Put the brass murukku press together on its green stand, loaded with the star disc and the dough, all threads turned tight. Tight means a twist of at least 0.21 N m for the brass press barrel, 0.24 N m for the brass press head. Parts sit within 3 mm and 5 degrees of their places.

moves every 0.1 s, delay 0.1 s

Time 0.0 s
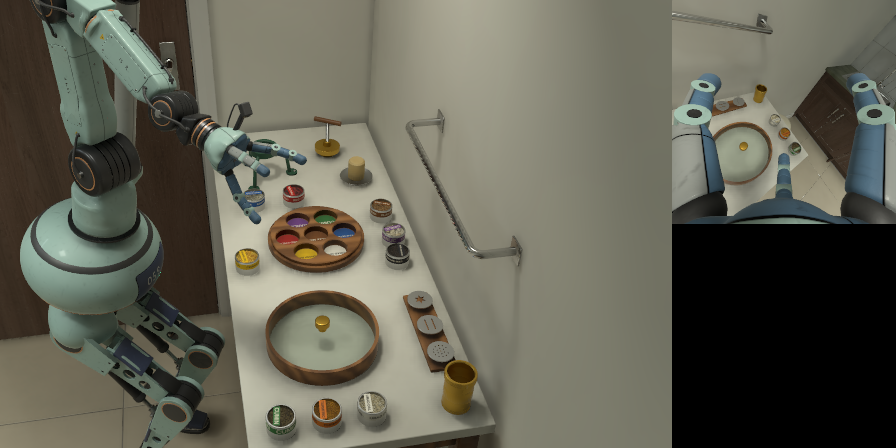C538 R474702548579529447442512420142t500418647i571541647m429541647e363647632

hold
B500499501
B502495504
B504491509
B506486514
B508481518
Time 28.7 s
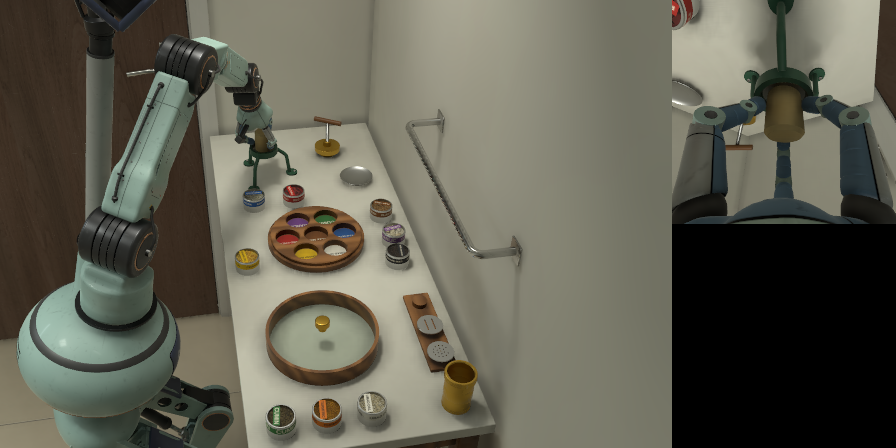C538 R455774702514591538436479574051t500466646i529516647m470517647e428672606

hold
R500498500t500494500i505503500m495503500
R500491500t500491500i508504500m493505500
R500482500
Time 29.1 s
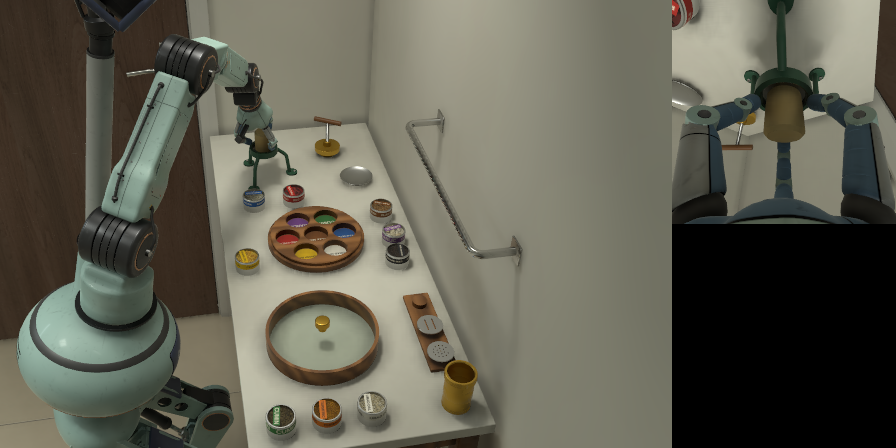C538 R455773702514591538436479574062t500461646i533520647m466519647e428671606

R501473497
R504470492500499499500m498501500
R512477479500499498500
R519488465500499497500
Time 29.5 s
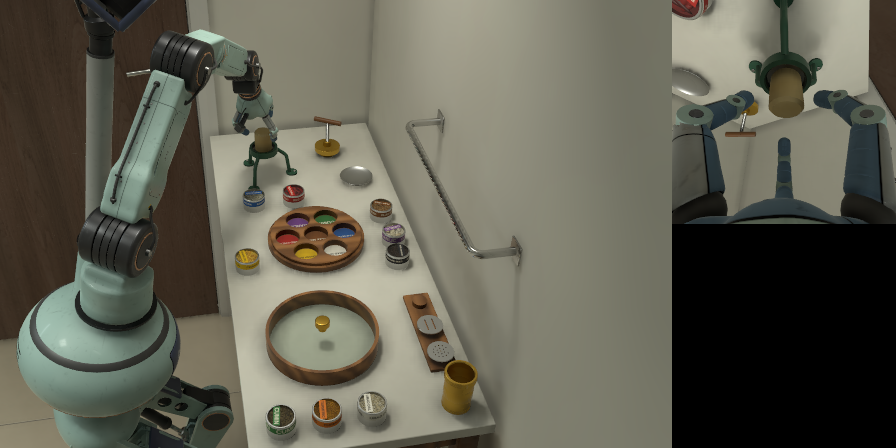C538 R456762699515591539435480573077t500454646i540523647m460523647e427665598

R524496456499499496500
R526501453498499496500
R526503453497499496500
R525503453497500496500
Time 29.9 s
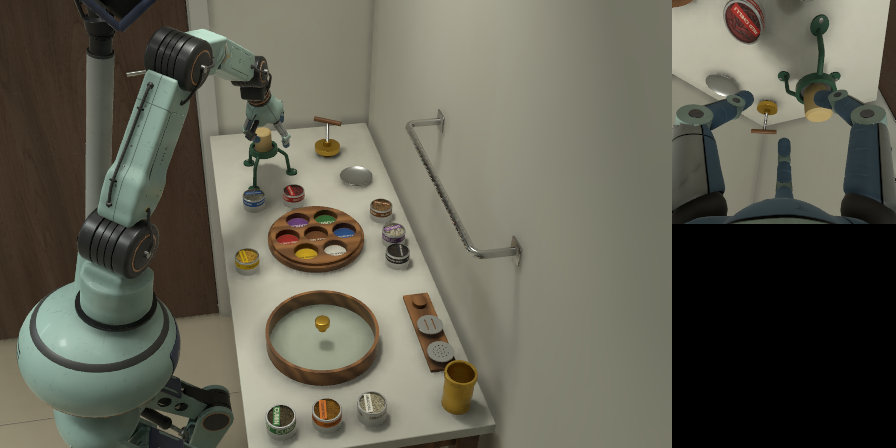C538 R465760683519591538433483572077t500453646i540523647m460523647e428660588

R525503453497500496500
R526503453497499496500
R526503453497499496500
R526502453496500496500
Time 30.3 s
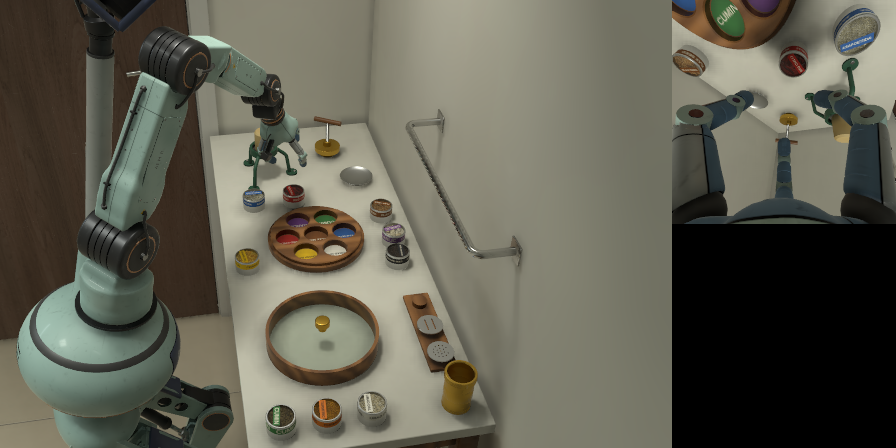C538 R477761662524591535431490572077t500453646i540523647m460523647e429655577

R526502454496500496500
R525503453496500496500
R526503452495500496500
R526503453495501496500
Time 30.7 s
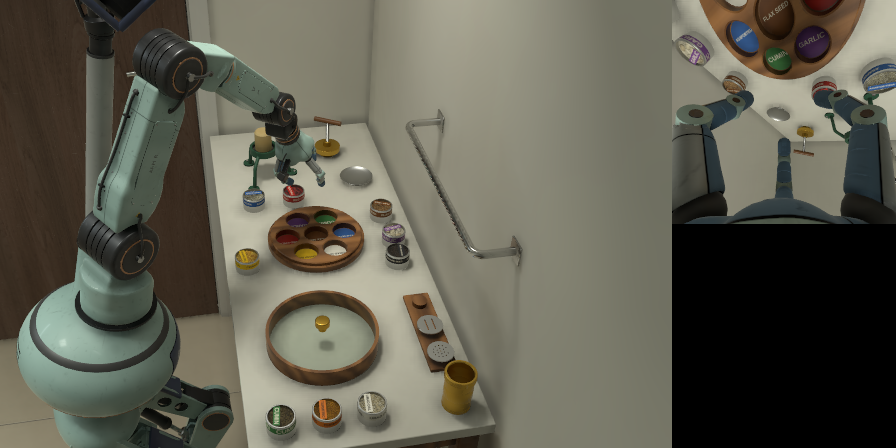C538 R488763642529591531431497572077t500453646i540523647m460523647e428652568

R526503454495501496500
R526502453495500496500
R526503453495500496500
R526503453495501497500
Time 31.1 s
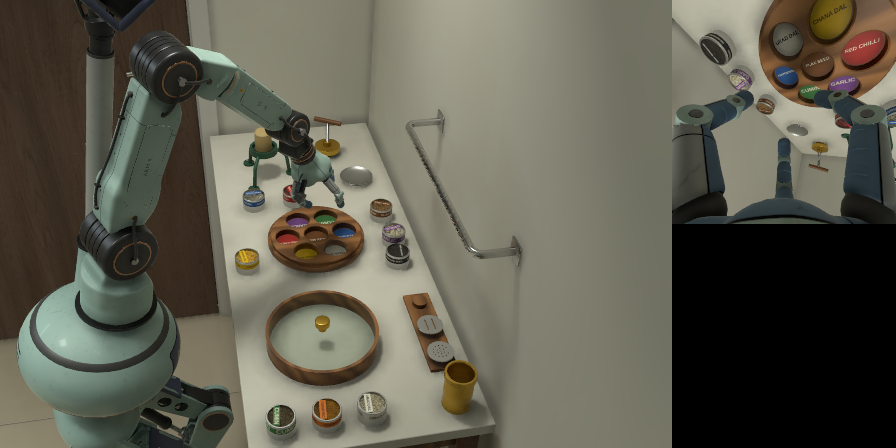C538 R500764621534591525431506572077t500453646i540523647m460523647e428651562

R526502453494501497500
R526502453494500497500
R527503453494500497500
R527503453494501498500
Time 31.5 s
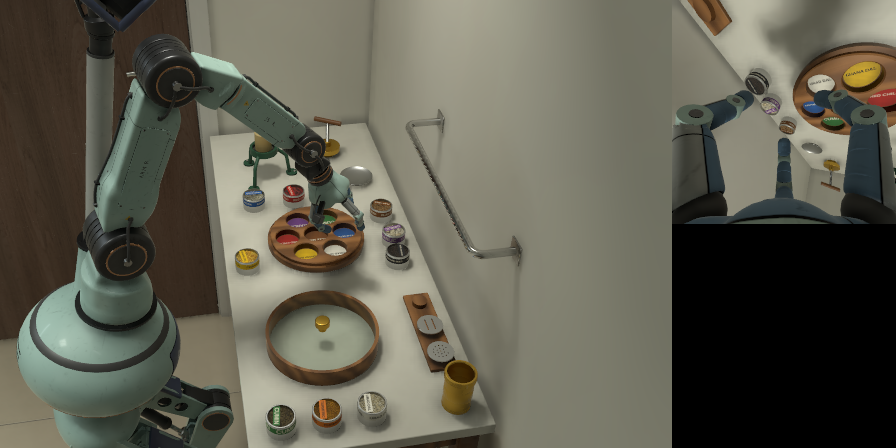C538 R511765600538591518431515571077t500453646i540523647m460523647e429651559

R527503453494501498500
R526503453494500498500
R526502453494500498500
R526503453494500499500
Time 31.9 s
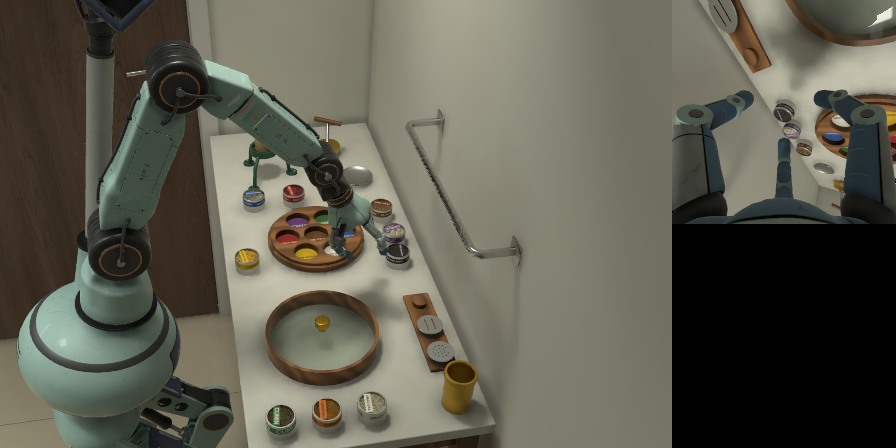C538 R523766579541591511432522570077t500453646i540523647m460523647e434653556

R526503453494499499500
R527503452494499499500
R526503453494500499500
R526503453494499499500
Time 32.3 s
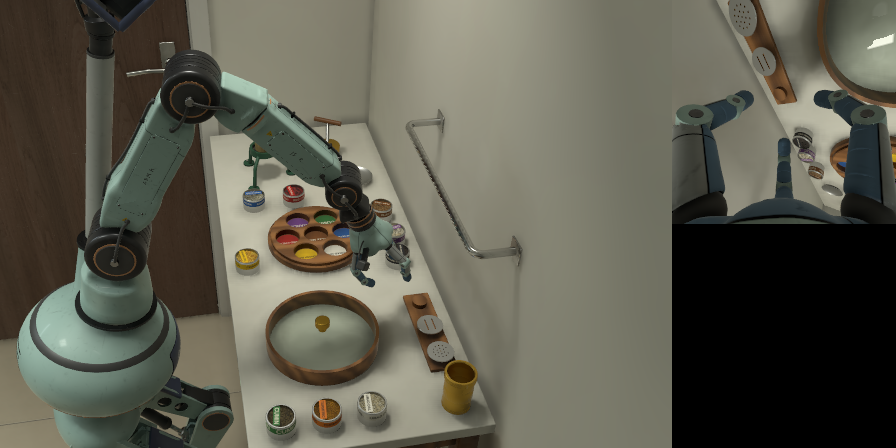C538 R535767559542591504431529567077t500453646i540523647m460523647e441656553

R526503453495499500500
R526503453495499501500
R527503453495499501500
R527502453495499501500
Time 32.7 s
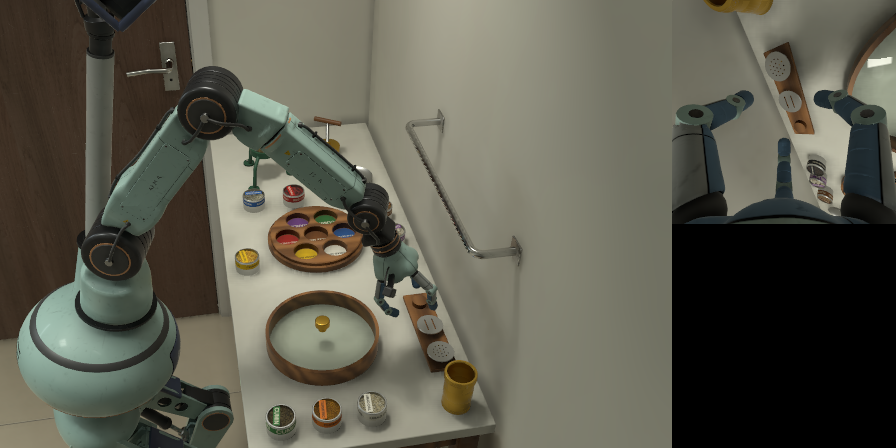C538 R546769538541591498430533563077t500453646i540523647m460523647e450661548

R527502452496499502500
R526503453496499502500
R525503456496499502500
R522502461497499502500
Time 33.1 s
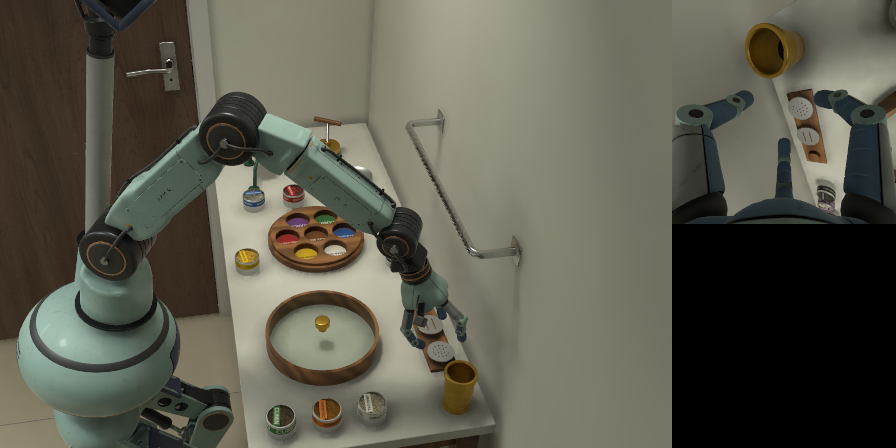C538 R558770517538592493428534560077t500453646i540523647m460523647e460670540

R517502470498499501500
R511501480498499500500
R505500491
hold
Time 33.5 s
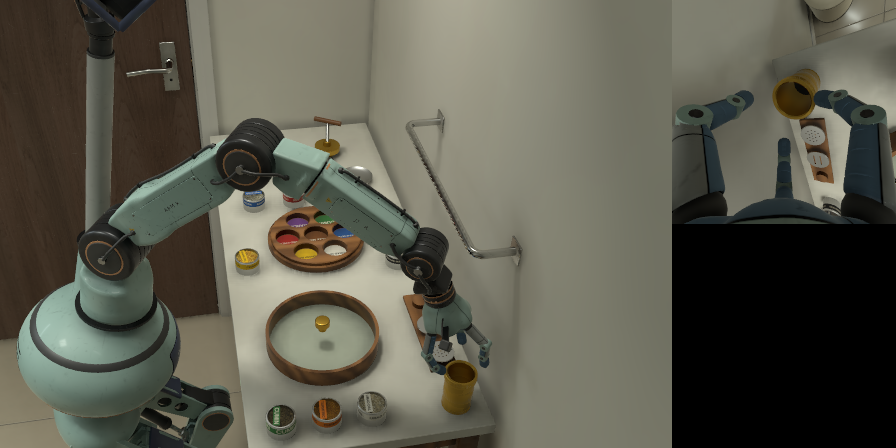C538 R565771504536593491426534557077t500453646i540523647m460523647e467678534

hold
hold
R500509500t500498500i502502500m498501500
R500519499500501501500
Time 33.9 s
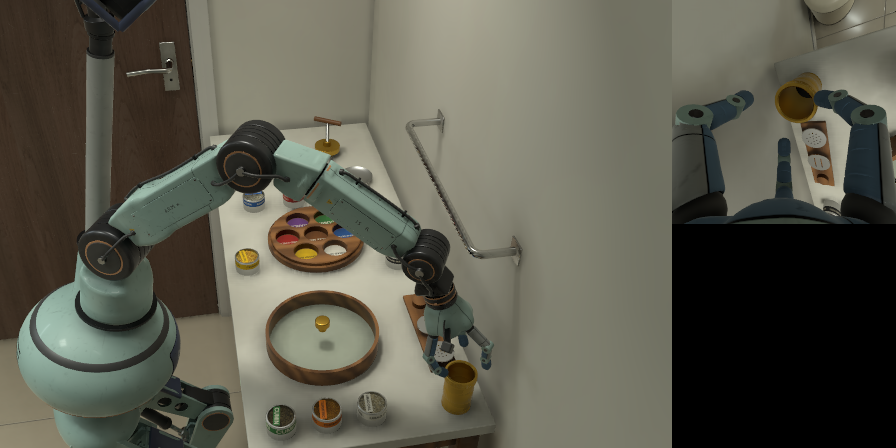C538 R566772503536593490426535557078t500453646i541523647m460524647e467678534

R500527499501501503500m498501500
R500532500502500506500t500505500i496497500m504497500
R501533500503500511500i496497500m504497500
R502531499504500515500t500505500i496497500m504497500
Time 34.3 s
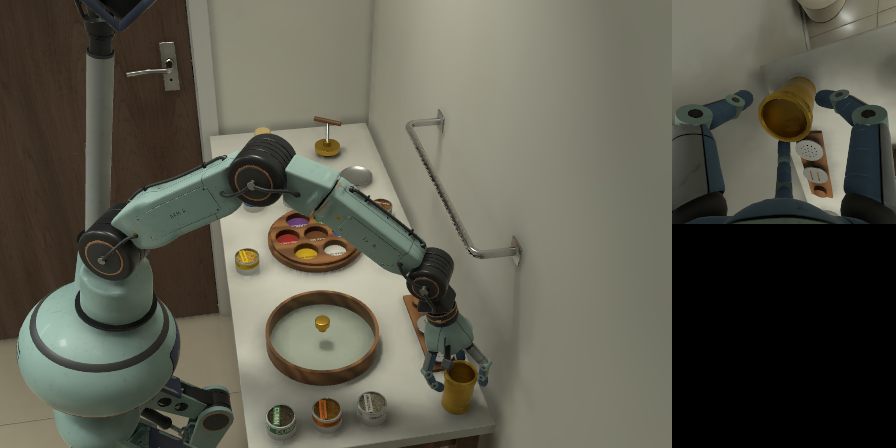C538 R565783503530595492424529558076t500454646i540523647m460523647e472684532

R502527499505500517500t500501500i499500500m501500500
R502521500504500516500t500508499i489494498m511494498
R502515500503500513500t500503500i497498500m503499500
R501511500503500509500t500509498i488493497m512493497
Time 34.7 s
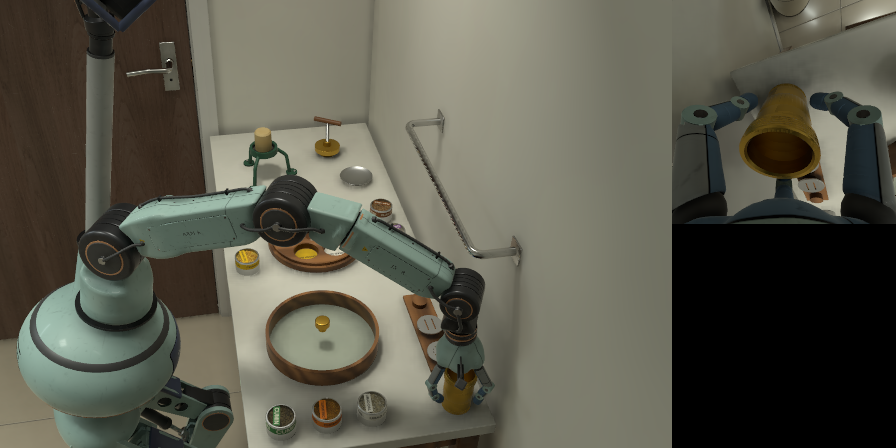C538 R566794503506600498420506559061t500461646i533519646m467519646e482703528

R500506500t500503501i497498501m503498501
R499502500500500501500t500503501i500500501m500500501
Rt500505499i492496498m508495498
R500501500500501500500t500518494i477487491m525486490
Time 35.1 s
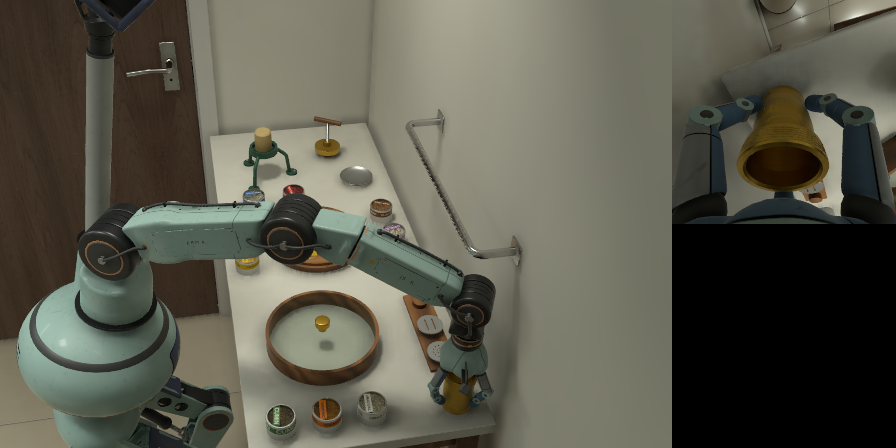C538 R565796503500600500420500559056t500464647i531518646m469518647e485712527

Rt500529487i465480480m537479479
Rt500530487i464480479m537479478
Rt500528488i466480480m535480479
Rt500526489i467481482m534481481
R500499500t500525490i469482483m532482482
R498493499499500498500i469482484m532482483
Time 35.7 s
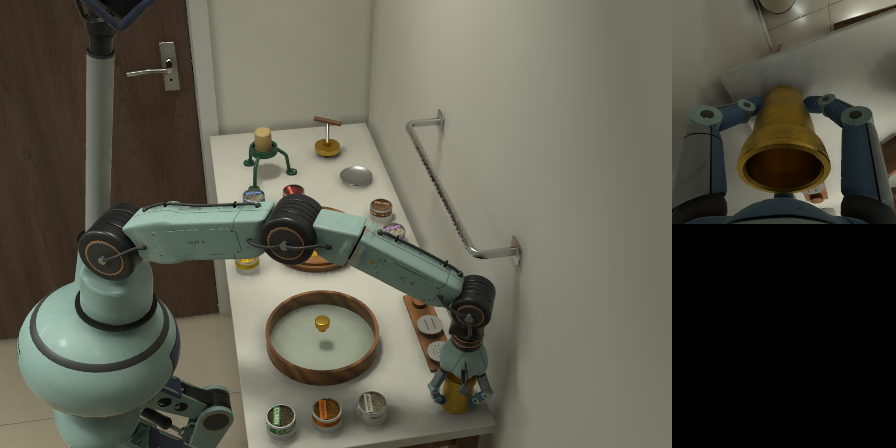C538 R566796503500600500420500560051t500466645i529516646m471516646e485712527

R494487499498500494500t500524490
R489482500497499489500i469483484
R484480501496499485500
R482479502495500482500
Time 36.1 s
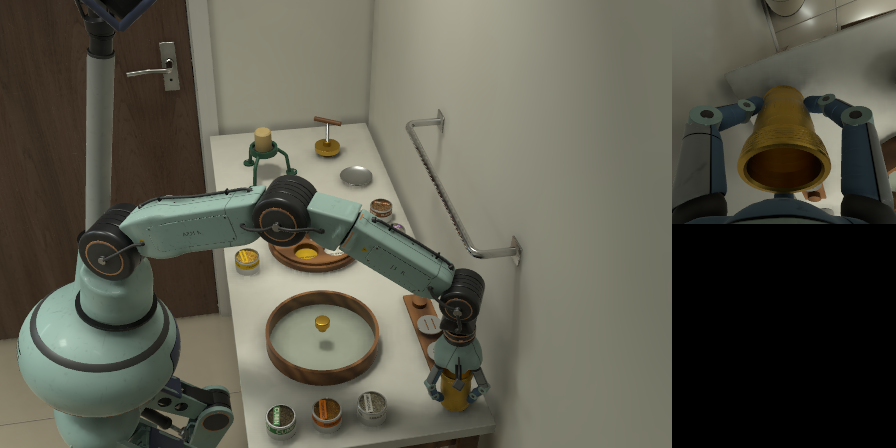C538 R564792503509600497420509560051t500466645i529516646m471517646e480699529

R483478502495500482500
R485476505496499484500
R486475511496499487500
R485476523498497493500
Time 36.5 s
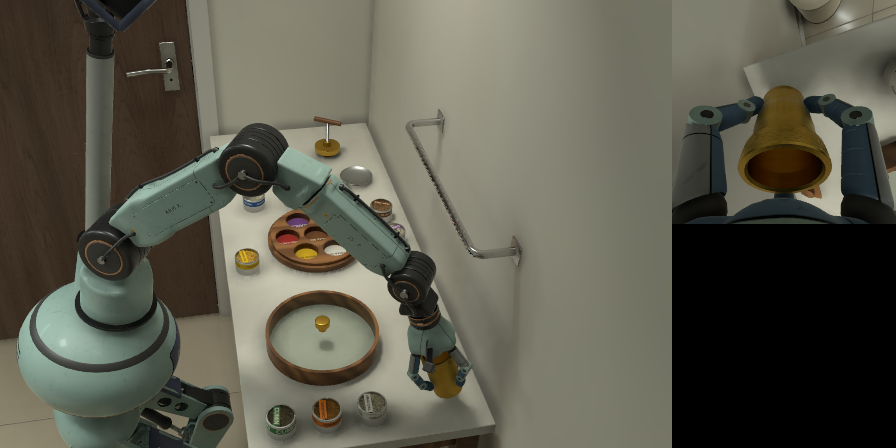C538 R557782504535593491425533557051t500466645i529517646m471517646e466677533

R482477535499494498500
R481482542500493500500
R480488545500492501500
R479491547500491501500
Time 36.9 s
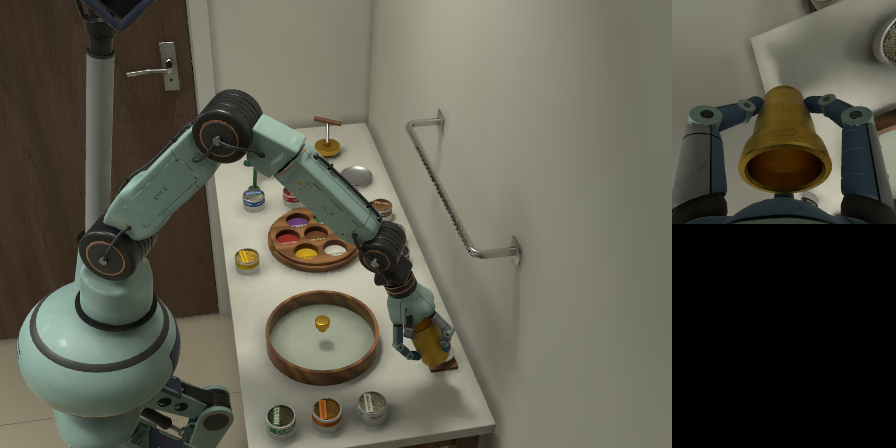C538 R550773517542590491424540551051t500466645i529517646m471517646e455666541

R478493548500490501500
R476494548500490501500
R476495547500490501500
R476495547500489500500
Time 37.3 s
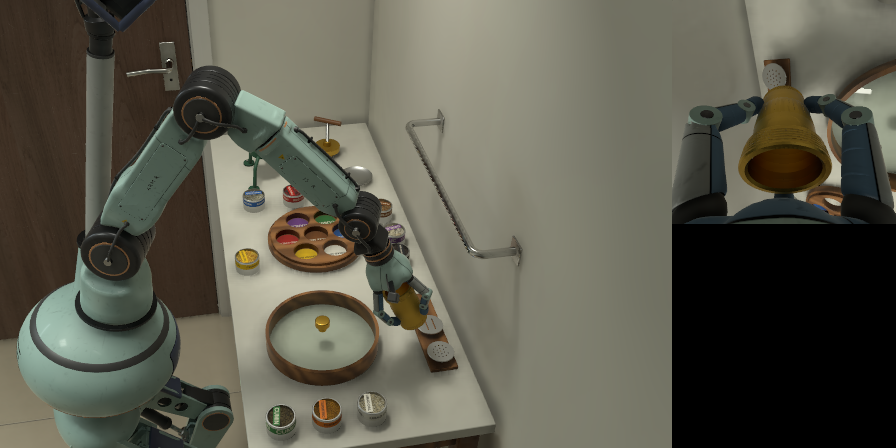C538 R540770538542591497417540540051t500466645i529517646m471517646e446659548

R475495548500488500500
R475495547500488501500i469482484m533482482
R475495548500488501500
R476495547500488501500
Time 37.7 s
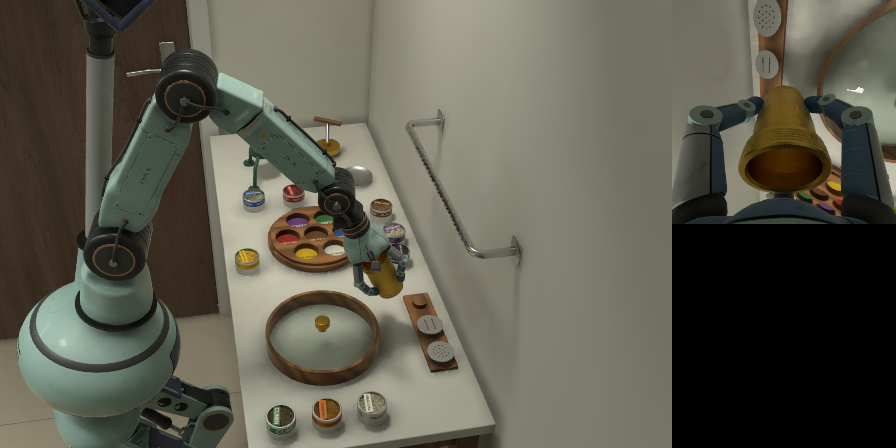C538 R529768559542591503412540524051t500466645i529517646m471517646e437654553

R476495547500487500500
R476495547500487500500
R476495547500487501500
R476495548500486501500
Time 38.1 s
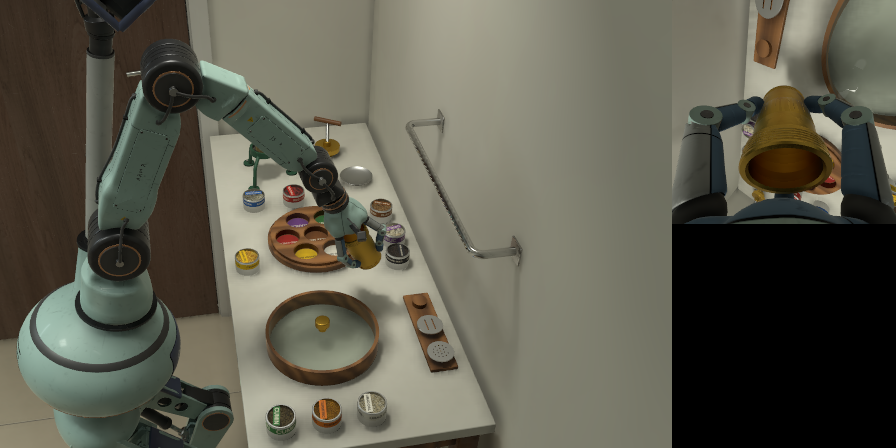C538 R519766579541591510409541507051t500467645i529517646m472517646e430651556

R476495548499486502500
R476495547499486503500
R477494548498486504500
R476494548498486505500
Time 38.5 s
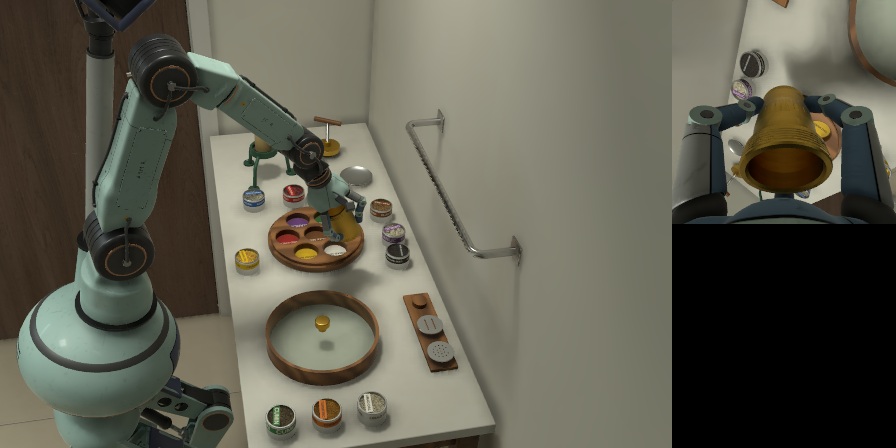C538 R508764600536592516409539487051t500467645i529517646m471517646e427650558

R476495549498486505500
R476495549497486505500
R477495549497486505500
R477495548497486505500
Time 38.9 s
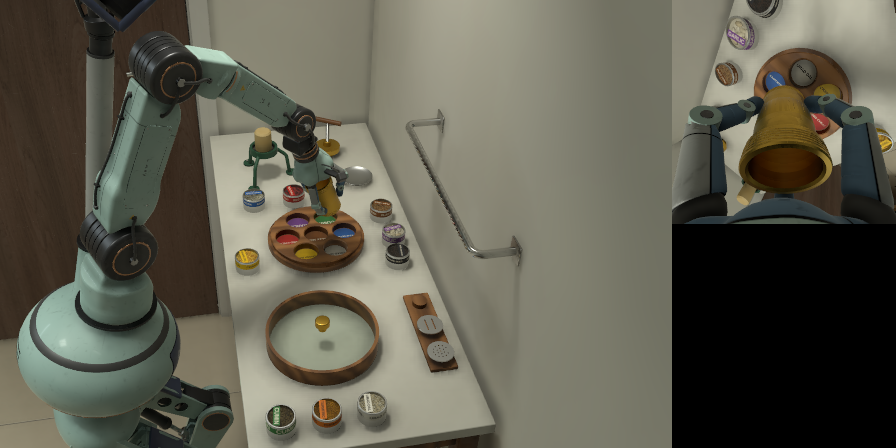C538 R497762621527595518411531467051t500467645i529517646m472517646e428651563

R476495548496486505500
R477495547496487505500
R476495548495488505500i468483485m532482482
R476495549495488504500
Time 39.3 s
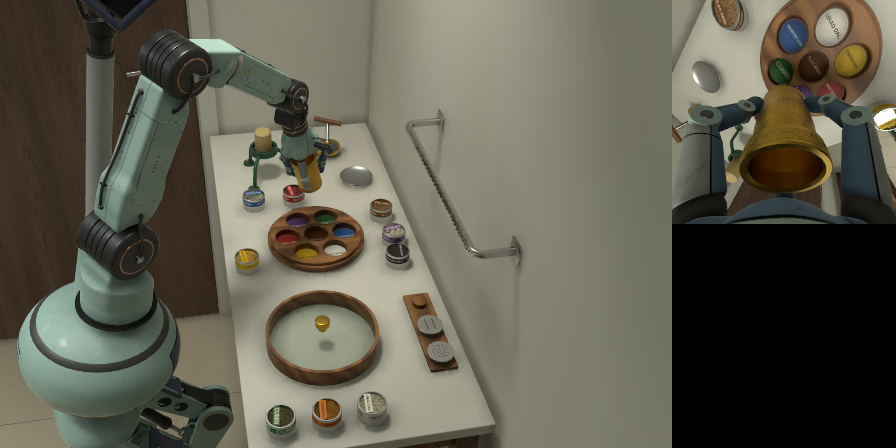C538 R486760642516597517418523448051t500467645i529517646m472517646e431654572

R477495548496488504500
R476495549496489504500
R476495548495489504500
R476495548495489503500t500522491i469484484m531482482
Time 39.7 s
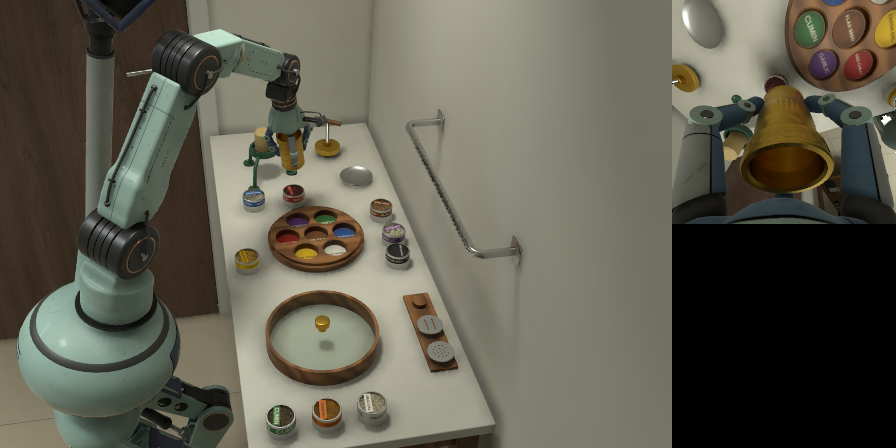C538 R475758663508599511427513433051t500467645i529517646m472517646e432661586

R476495549496490503500
R476495548497491503500t500522492i469484485m530482483
R477495547497491502500m531482483
R477497546497491502500t500523491i469484484
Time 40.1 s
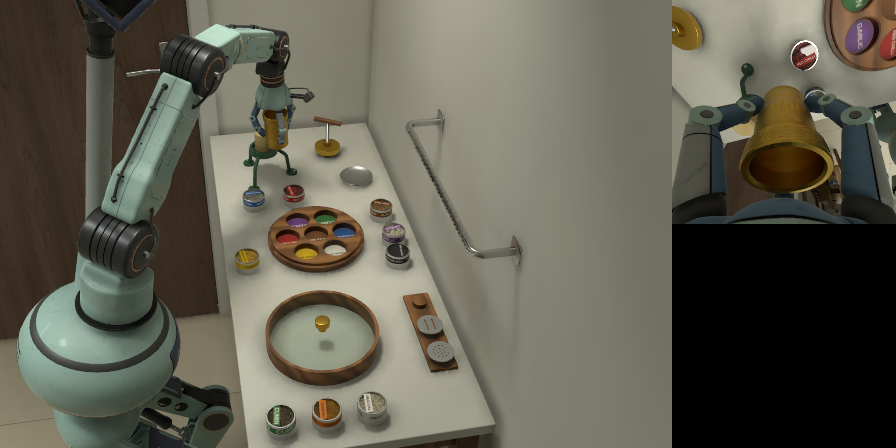C538 R464756684502600504438505422051t500467645i529517646m472517646e432671603

R479499541497493501500
R486503529499495501500
R492505518500497501500
R497503508
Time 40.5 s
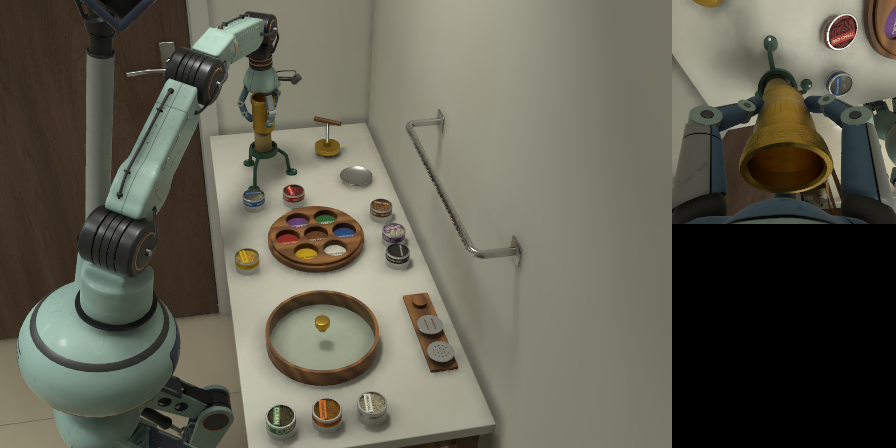C538 R456757700500600500447500415051t500467645i529517646m472517646e429685618

hold
R500499500
hold
R500501500
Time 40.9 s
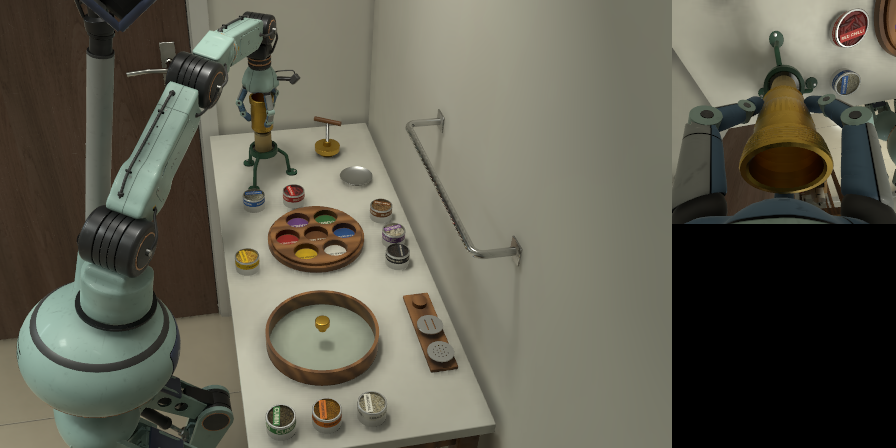C538 R455757702500600500448500415051t500467645i529517646m472517646e428688620

R501508499
R501516499
R500522499500500499500
R500525499
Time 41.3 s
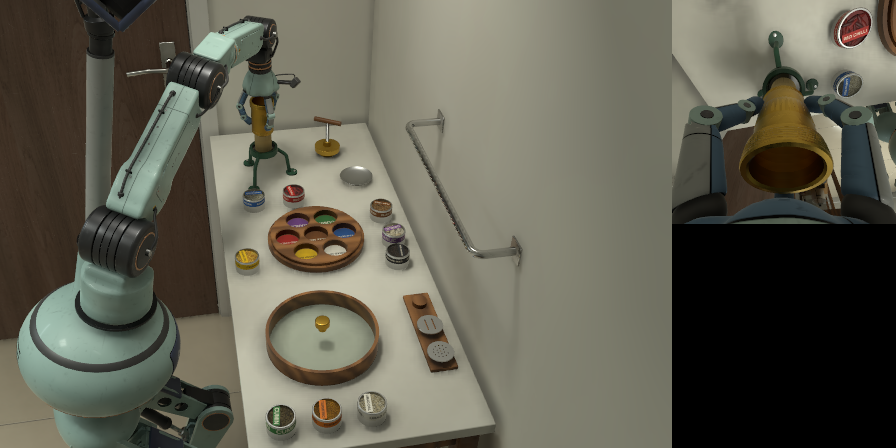C538 R455761702500600500448500415051t500467645i529517646m472517646e429688620

R500523500
R500518500
R500514500
R500510499
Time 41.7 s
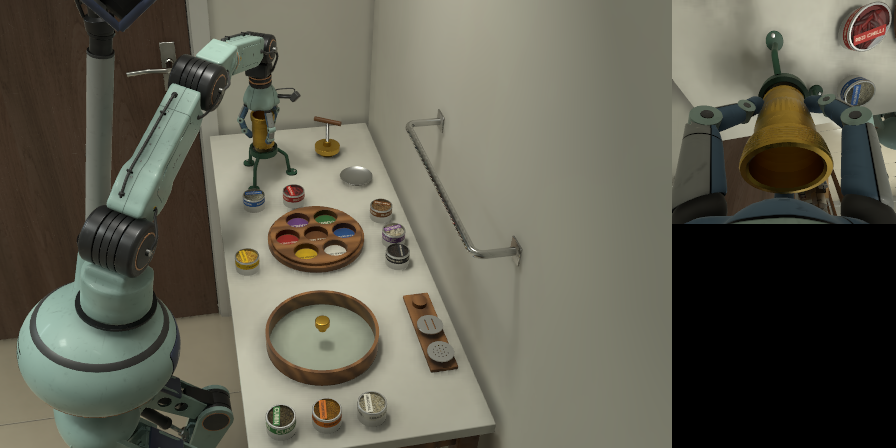C538 R455771702500600500448500415051t500467645i529517646m472517646e429690621

R500505500
Ri470485486m531483483
Ri469484485m532483482
hold
R500501500500502500500
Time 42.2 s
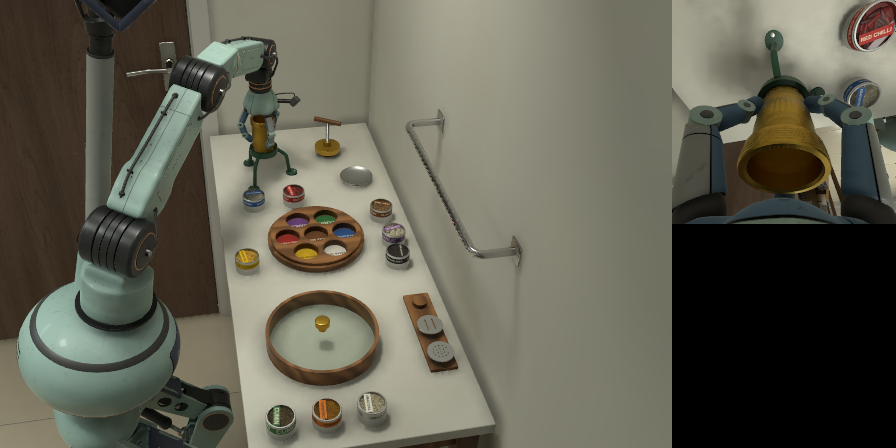C538 R455774702500600500448500415051t500466645i529517646m471517646e430691622

R500501500500514500500
R500501500500529500500
R500501499500542500500
R500501499501550500500
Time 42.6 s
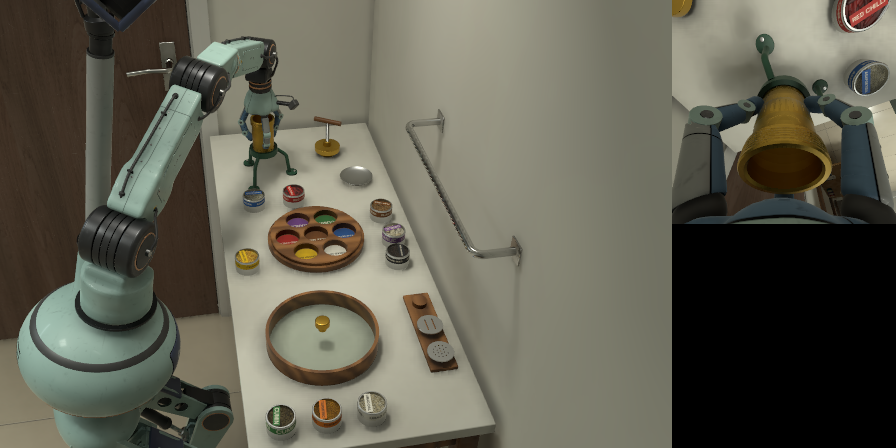C538 R455774702500600499425500433051t500466645i529517646m471517646e430691622

R500501500501553500500
R500501500500553500500
R500501500500554500500
R500501499500555500500
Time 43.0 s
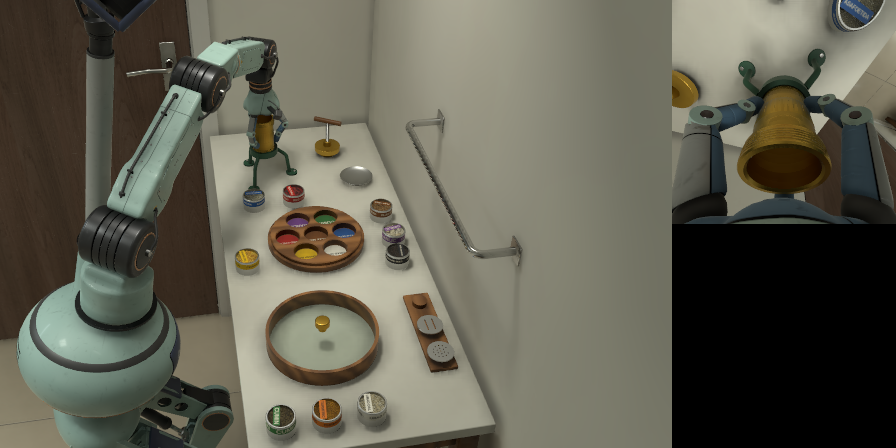C538 R455774702500600500400500506051t500466645i529517646m471517646e430691622

R500500499500554500500
R500500500500553500500
R500500500500553500500
R500500500500554500500
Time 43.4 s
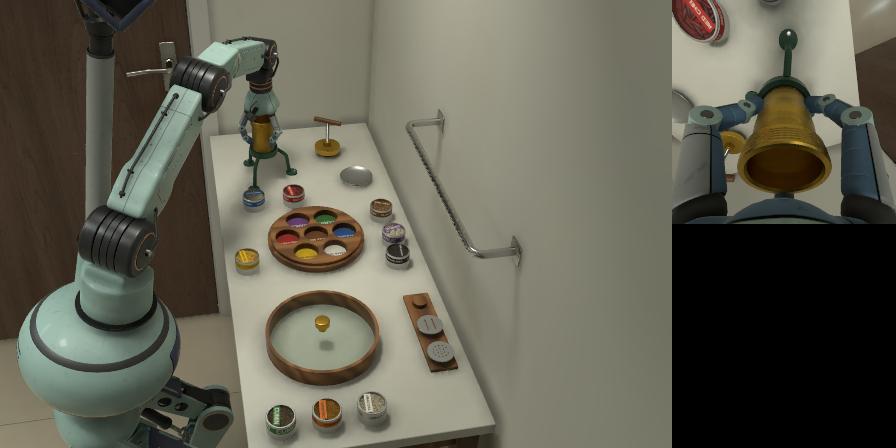C538 R455774702500600500435500576051t500467645i529517646m471517646e430691622

R500500500500554500500
R500500500500554500500
R500500500500554499500
R500500500500554499500
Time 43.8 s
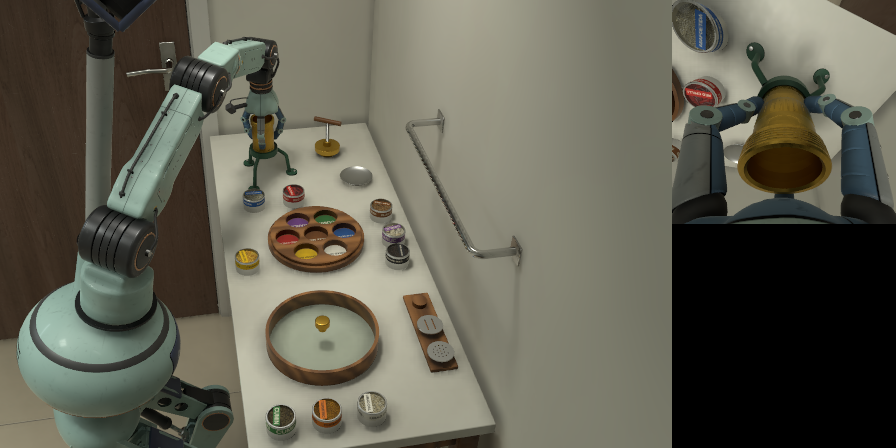C538 R455774702499600500510500600051t500466645i529517646m472517646e430691622

R500500500500554500500
R500500500500553500500
R500500500500554500500
R500500500500553500500t500524491m532482482
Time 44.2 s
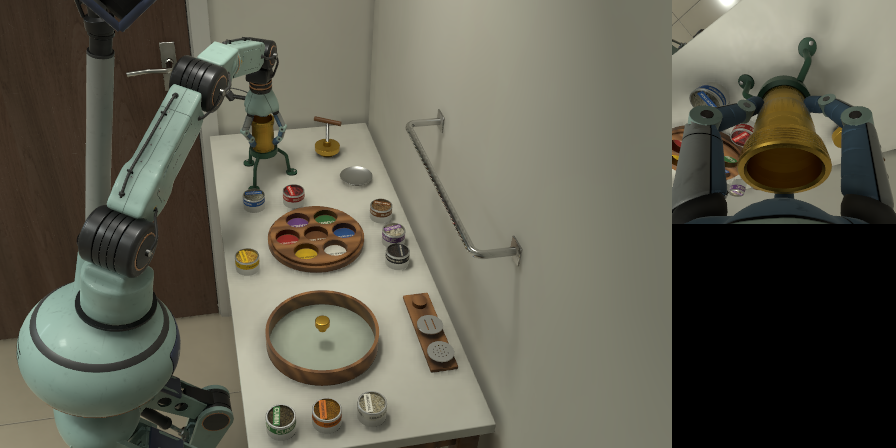C538 R455774702500600501579500561051t500466645i529517646m472517646e430691621

R500500500500553500500
R500500500499553500500
R500500500499554500500
R500500500500554500500
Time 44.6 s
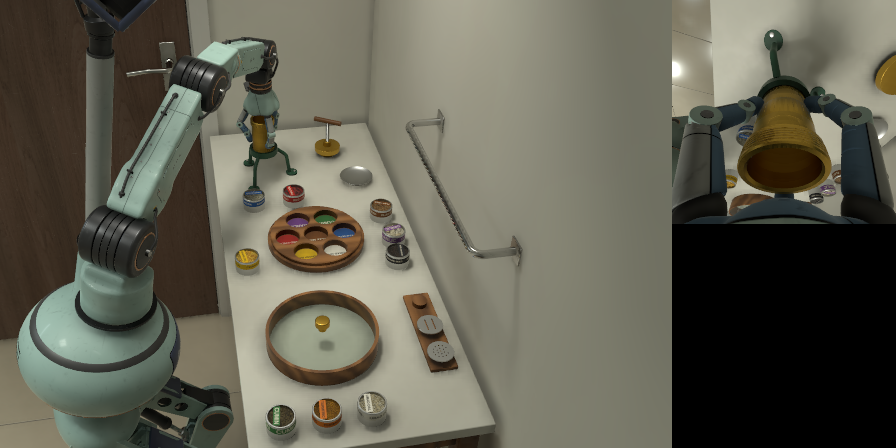C538 R455774702500600500599500487051t500466645i529517646m472517646e430691621

R500500500500554500500
R500500500500553500500
R500500500500553500500i469485486
R500499500500553500500
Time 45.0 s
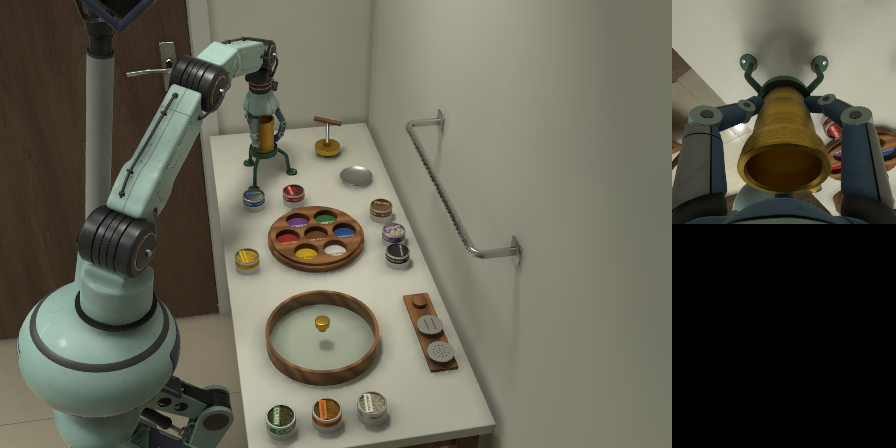C538 R455774702501600500559500419051t500466645i529517646m471517646e430691621

R500499500500545500500
R500500500500536501500
R500499500500521501500
hold
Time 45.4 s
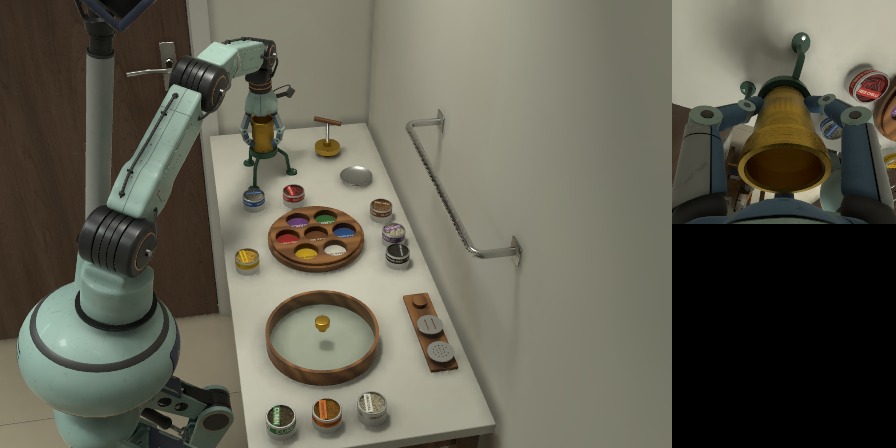C538 R455774702500600500501500400051t500466645i529517646m472517646e430691622

Rt500523491i469485486m531482482
hold
R500500500t500517494i476489491m524486489
Rt500506498i492496498m509495497
R500500501500501500500t500499500i501500500m499501500
Rt500497500i503501500m498502500
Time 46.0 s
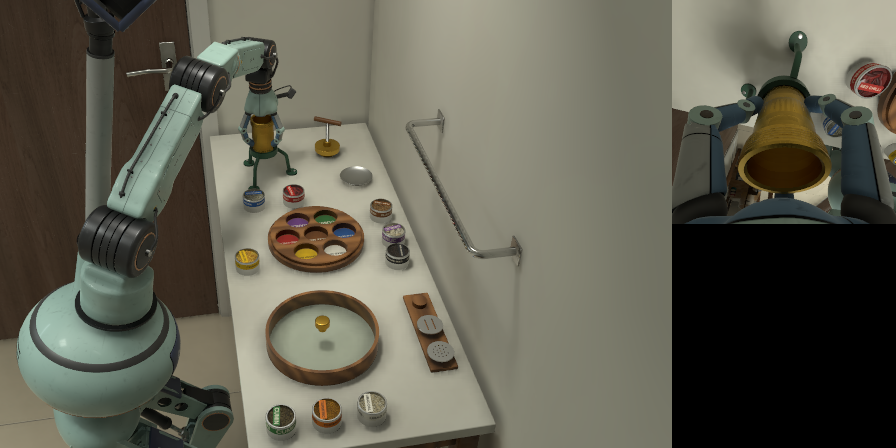C538 R455774702500600500499500400053t500466645i530517646m471518646e430691622

Rt500495500i504502500m496502500
Rt500493501i506503500m494502500
R500500500500498500500t500496501
R500500500500487500500t500498501i503502500
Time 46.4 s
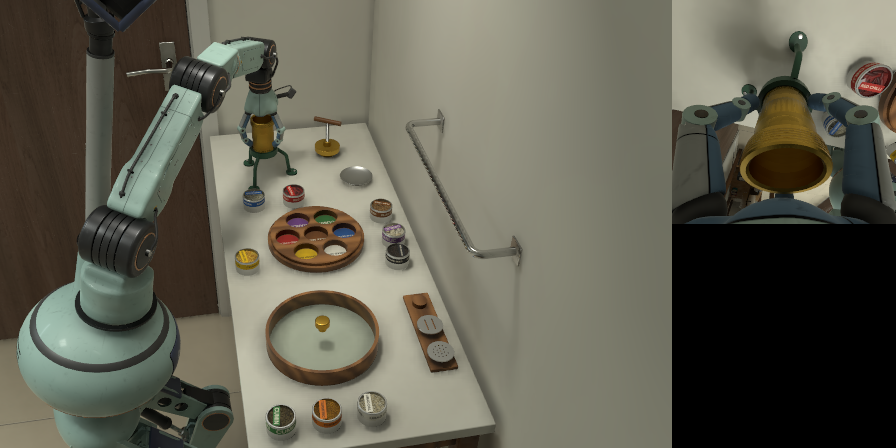C538 R455774703500600500499500400065t500459646i535520646m466520646e430691622

R500500500500472500500i501501500
R500500500500459500500
R500500500500451500500m500500501
R500500500500449501500
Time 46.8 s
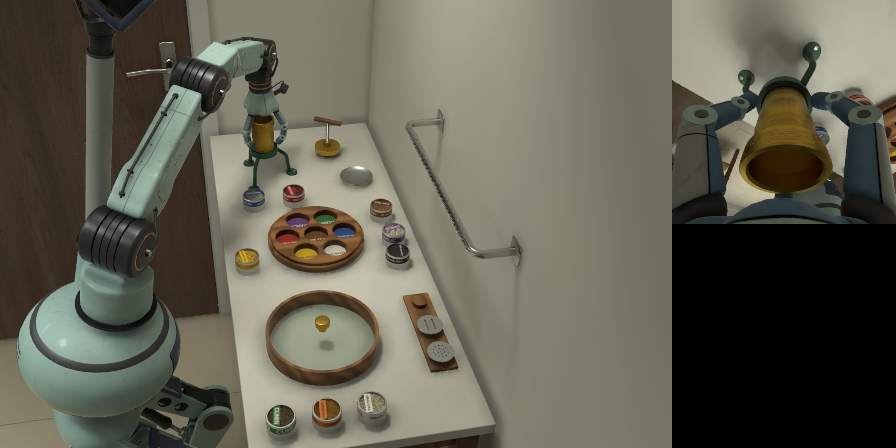C538 R455774703501600500553500415068t500458647i537521646m464521646e430691622

R500500500500448501500
R500500500500447500500
R500500500500447500500
R500500500500447500500
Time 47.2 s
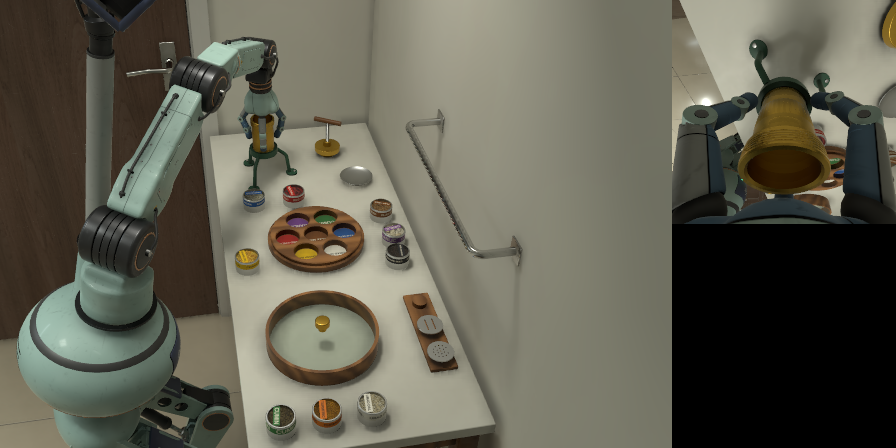C538 R455774703500600500595500469068t500458647i537521646m464521647e430691622

R500500500500448500500
R500500500500448500500
R500500500500448501500
R500500500500447501500
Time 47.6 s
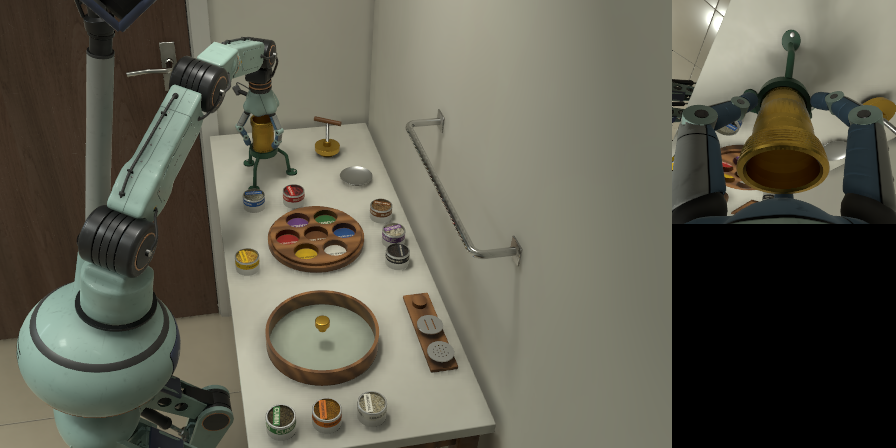C538 R455774703500600500589500545068t500458647i537521646m464521647e430691622

R500500500500448500500
R500500500500447500500
R500500500500448500500
R500500500500446500500
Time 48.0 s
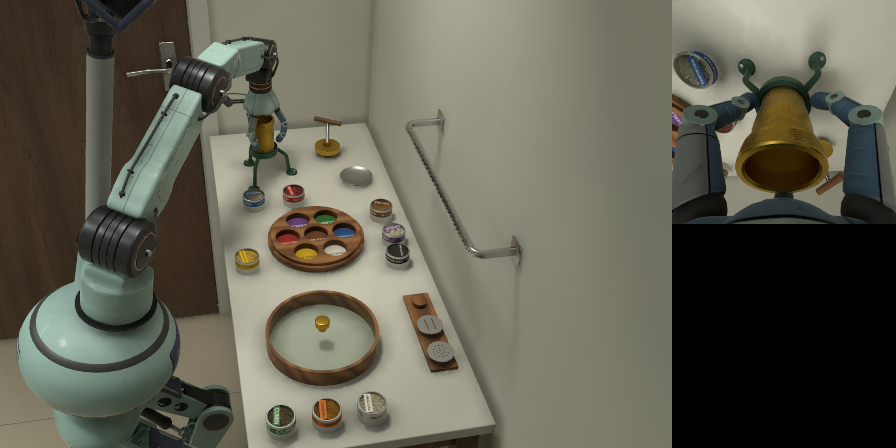C538 R455774703500600500531500595068t500458647i537521646m464521647e430691622

R500500500500448500500t500501500i499500500m501499500
R500500500500455500500t500505499i495497499m506497498
R500500500500464500500t500505500i496498500m504498500
R500500500500479500500t500505500i496498500m504498500
